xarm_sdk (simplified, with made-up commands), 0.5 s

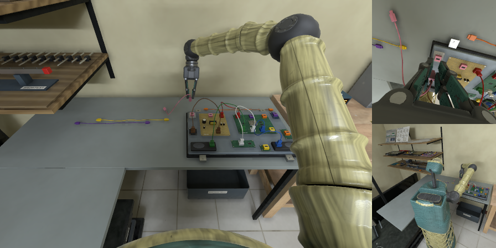R 883 -209 1007, -33 10 -94, -27 -96 -1, 15. Base. Head -12 42. Camera 131 -18 1495, 72 -16 -67, -21 -98 0
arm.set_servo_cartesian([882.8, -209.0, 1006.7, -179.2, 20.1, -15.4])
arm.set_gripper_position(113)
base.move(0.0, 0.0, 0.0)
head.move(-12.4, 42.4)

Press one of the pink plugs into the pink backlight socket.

arm.set_servo_cartesian([870.4, -217.7, 941.3, -178.9, 24.9, -12.0])
arm.set_gripper_position(0)
base.move(0.1, 0.0, 0.0)
